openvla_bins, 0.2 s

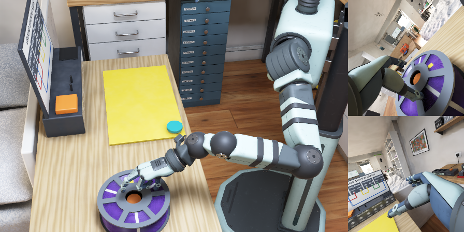R 57 -472 1584, -75 60 -28, -66 -64 40, 81, tips 13 -10 103, 18 89 104, 3 90 105, -11 90 102. L -91 194 1114, -37 77 51, 87 10 48, 81, tips 13 8 103, 20 -88 105, 5 -90 105, -8 -34 55. Base. Camera 974, 1 -75 -66

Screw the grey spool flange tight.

128 128 128 128 128 128 255 128 128 128 128 128 128 128 128 128 128 128 128 120 126 123 132 135 120 255 128 128 128 128 128 128 128 128 128 128 128 128 128 128 128
